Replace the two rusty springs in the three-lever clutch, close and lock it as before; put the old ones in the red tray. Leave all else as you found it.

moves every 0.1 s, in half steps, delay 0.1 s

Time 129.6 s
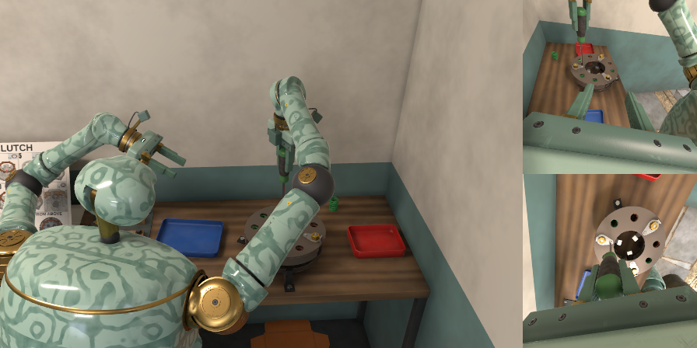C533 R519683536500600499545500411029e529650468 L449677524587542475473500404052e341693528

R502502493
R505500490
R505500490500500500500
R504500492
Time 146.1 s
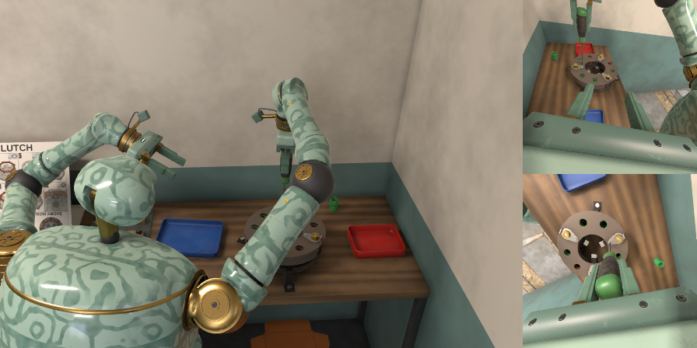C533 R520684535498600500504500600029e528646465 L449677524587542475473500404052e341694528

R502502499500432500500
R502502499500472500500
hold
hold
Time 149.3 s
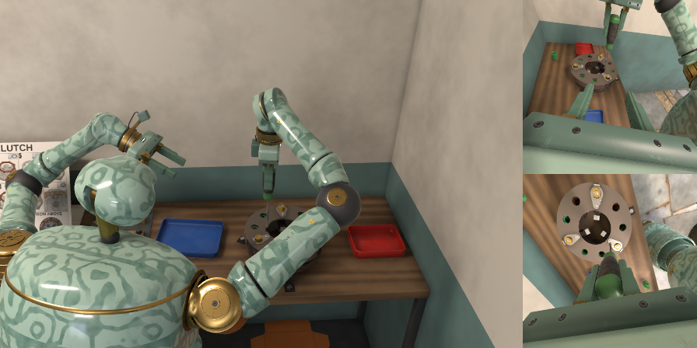C533 R508681512499600499491499400029e541652454 L449677524587542475473500404052e341694528

R496514501
R498508501
R499506498
R501504496
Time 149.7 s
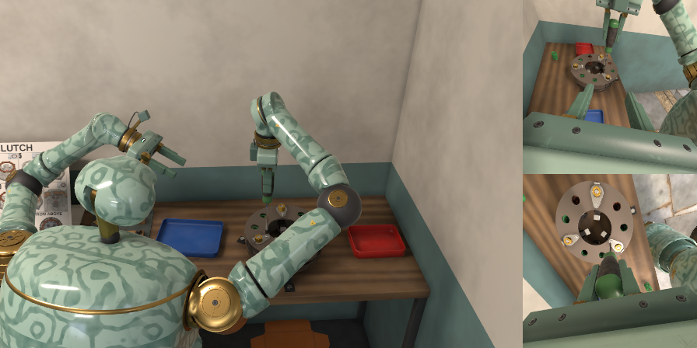C533 R507684512500600499491499400029e542654455 L449677524587542475473500404052e341694528

R499502492
R501502489
R501502489
R501502489
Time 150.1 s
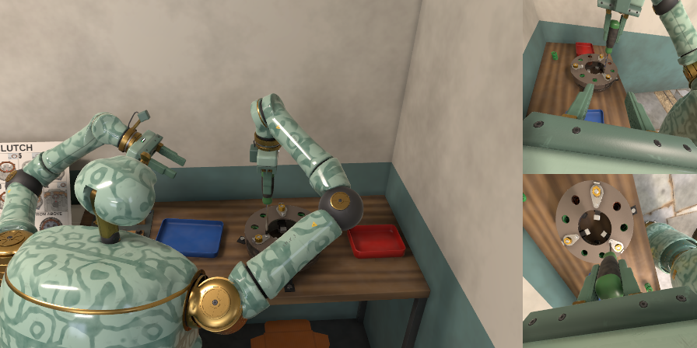C533 R507684511500600501491501400029e543654454 L449677524587542475473500404052e341694528

R499504496
R499506504
R499504504
hold
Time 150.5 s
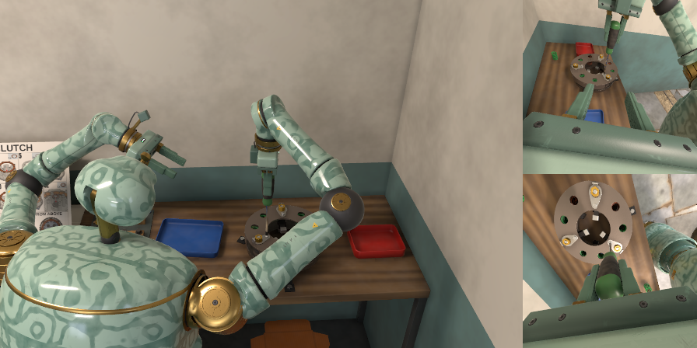C533 R507684511500600500491500400029e543655454 L449677524587542475473500404052e341694528

hold
R500504500500454500500
R500502500500408500500
R499502498499388498500
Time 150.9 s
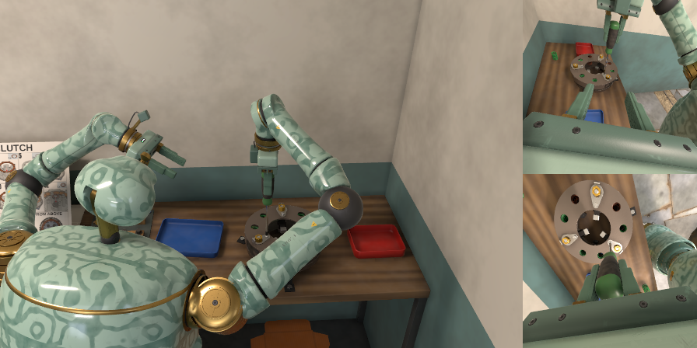C533 R507684511500600500502500400029e542654454 L449677524587542475473500404052e341694528

R501502497500386500500
R501502497499384498500
R502502499499384498500
R500502500499384498500
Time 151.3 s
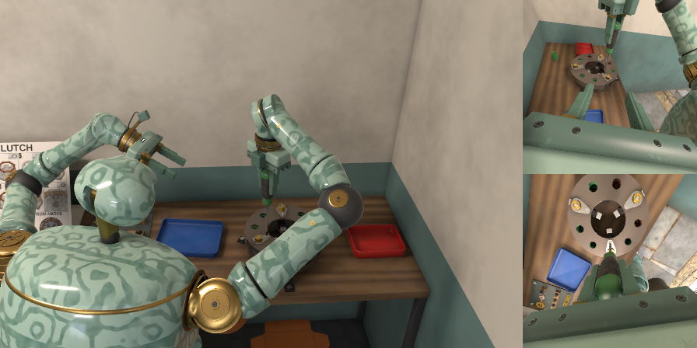C533 R507684511500600500574500432029e542652452 L449677524587542475473500404052e341694528

R502502499499384498500
R502502499500384500500
R502502499500386500500
R502502499500386500500
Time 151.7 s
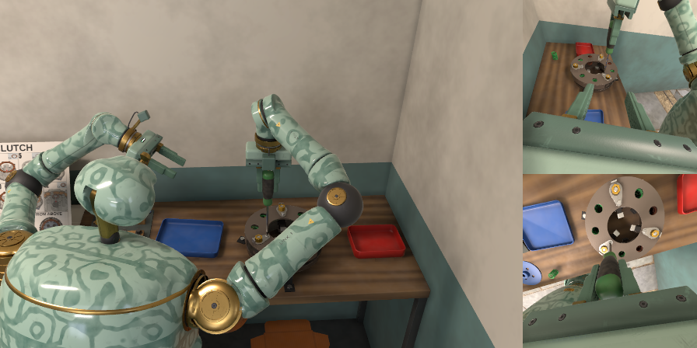C533 R507684511500600500600500508029e541650451 L449677524587542475473500404052e341694528

R502502499500384500500
R502502499500384500500
R502502499500384500500
R500502500500384500500
